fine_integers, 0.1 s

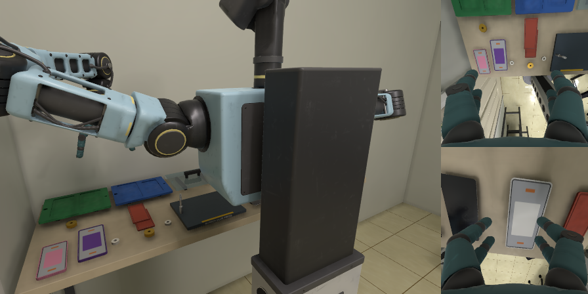R 361 -539 858, -1 1 -100, 20 -98 -1, 71, tips 19 -44 131, 19 44 131, -19 44 131, -19 -44 131. L 324 346 1081, 0 0 -100, 0 -100 0, 112, tips 19 66 131, 19 -66 131, -19 -66 131, -19 66 131. Base. Camera -413 345 1267, 87 -42 -27, -44 -90 -1
36133,-53907,85830,-31122,-3167,78,7119,1857,-4375,13130,1857,4364,13141,-1857,4367,13140,-1857,-4358,13142,32375,34593,108132,31403,4,-17,11170,1858,6612,13103,1857,-6615,13100,-1857,-6615,13100,-1857,6615,13100,0,0,0

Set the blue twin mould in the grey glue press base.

36463,-56527,84742,-31417,-1131,-80,7105,1857,-4390,13130,1857,4357,13147,-1857,4358,13147,-1857,-4352,13148,32389,34595,108124,31407,4,-15,11170,1858,6612,13103,1857,-6615,13100,-1857,-6615,13100,-1857,6616,13100,3,2,0
